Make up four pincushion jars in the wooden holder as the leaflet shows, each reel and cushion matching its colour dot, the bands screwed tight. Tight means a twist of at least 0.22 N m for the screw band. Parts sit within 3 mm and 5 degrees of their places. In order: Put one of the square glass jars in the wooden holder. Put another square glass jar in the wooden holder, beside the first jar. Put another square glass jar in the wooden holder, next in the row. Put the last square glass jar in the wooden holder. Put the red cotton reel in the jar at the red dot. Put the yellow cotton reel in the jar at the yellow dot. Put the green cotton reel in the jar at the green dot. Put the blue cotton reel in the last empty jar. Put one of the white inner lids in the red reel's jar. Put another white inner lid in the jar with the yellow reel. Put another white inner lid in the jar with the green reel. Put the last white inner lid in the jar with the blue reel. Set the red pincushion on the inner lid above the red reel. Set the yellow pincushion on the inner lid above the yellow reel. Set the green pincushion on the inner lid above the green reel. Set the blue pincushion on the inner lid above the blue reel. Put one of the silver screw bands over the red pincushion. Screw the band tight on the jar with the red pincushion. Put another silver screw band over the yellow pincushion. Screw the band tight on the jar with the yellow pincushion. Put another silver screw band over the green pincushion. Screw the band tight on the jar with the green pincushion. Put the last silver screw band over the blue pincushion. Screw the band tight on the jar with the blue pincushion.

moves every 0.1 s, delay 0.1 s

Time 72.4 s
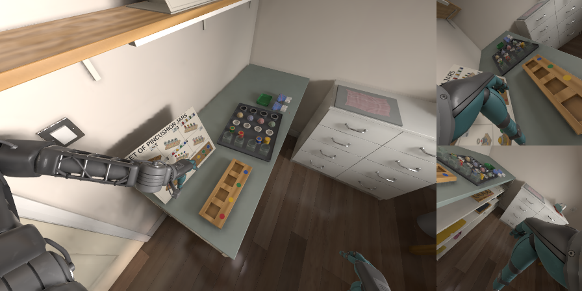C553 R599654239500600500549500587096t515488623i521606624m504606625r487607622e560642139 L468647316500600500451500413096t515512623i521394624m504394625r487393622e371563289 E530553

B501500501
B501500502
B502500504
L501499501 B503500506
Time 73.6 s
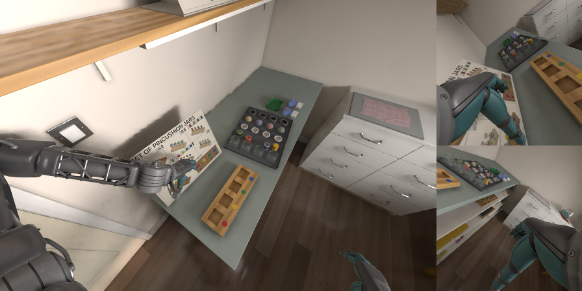C552 R599654240500600500549500587096t515488623i521606624m504606625r487607622e560642141 L469647318500600500450500413096t515512623i521394624m504394625r487393622e372563293 E530553

B509499514
B509499515
B510499515
B510499515
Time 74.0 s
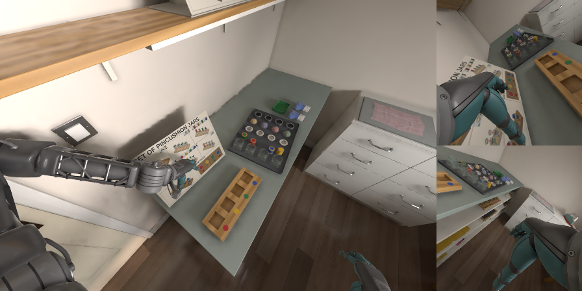C553 R597653237500600500549500587096t515488623i521606624m504606625r487607622e557641138 L466646315500600500450500413096t515512623i521394624m504394625r487393622e369562290 E530553

B510499515
B509498515
B509498515
B509499514
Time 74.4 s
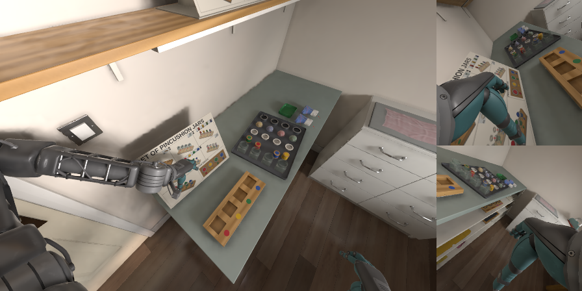C552 R598654240500600500549500587096t515488623i521606624m504606625r487607622e559643140 L467647317500600500451500413096t515512623i521394624m504394625r487393622e370563291 E530553

B509499514
B508498513
B508498512
B507499511
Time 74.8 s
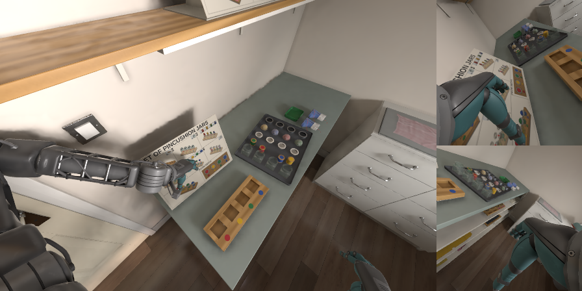C552 R601652238500600500549500587096t515488623i521606624m504606625r487607622e561641139 L470645316500600500450500413096t515512623i521394624m504394625r487393622e373561291 E530553

R499500501 B506498510
B505498508
B505499507
B504499506
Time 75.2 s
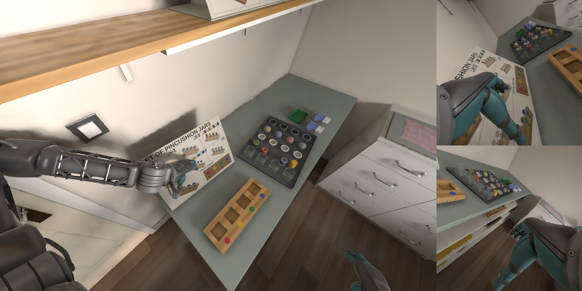C553 R598657234500600500549500587096t515488623i521606624m504606625r487607622e559646136 L467650312500600500450500413096t515512623i521394624m504394625r487393622e370566286 E530553

B503499504
B502500502
hold
B500500501
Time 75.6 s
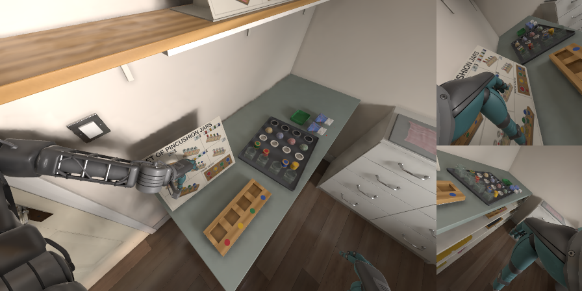C553 R598657234500600500549500587096t515488623i521606624m504606625r487607622e559646136 L467650312500600500450500413096t515512623i521394624m504394625r487393622e370566286 E530553

hold
B500500501
B501499502
B502499503
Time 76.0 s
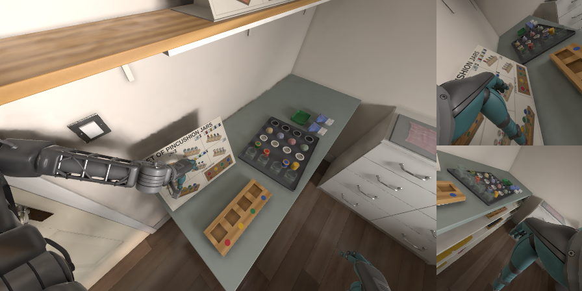C553 R598657234500600500549500587096t515488623i521606624m504606625r487607622e559646136 L467650312500600500450500413096t515512623i521394624m504394625r487393622e370566286 E530553

B502500503
B502500503
L499500500 B502499503
B503499504
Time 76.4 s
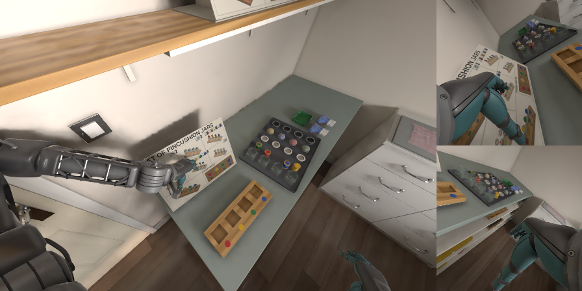C552 R599655236500600500549500587096t515488623i521606624m504606625r487607622e560644138 L469648315500600500450500413096t515512623i521394624m504394625r487393622e372564289 E530553

B503499505
B503499505
B504499505
B504499506
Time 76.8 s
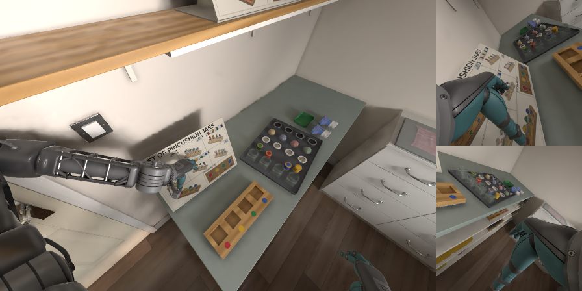C553 R599649238500600500549500587096t515488623i521606624m504606625r487607622e560638140 L468642316500600500451500413096t515512623i521394624m504394625r487393622e370558289 E530553

B504499506
B504499506
B504499507
B504498507
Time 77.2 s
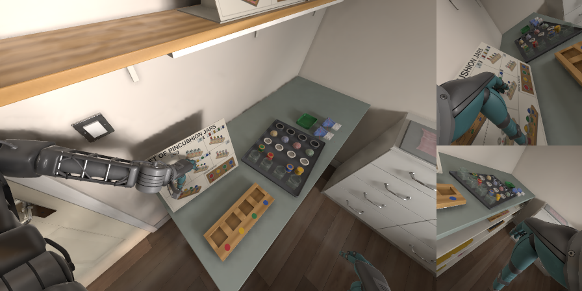C553 R599649238500600500549500587096t515488623i521606624m504606625r487607622e560638140 L467642316500600500451500413096t515512623i521394624m504394625r487393622e371558289 E530553

B505498507
B505499507
B505499508
B505498508
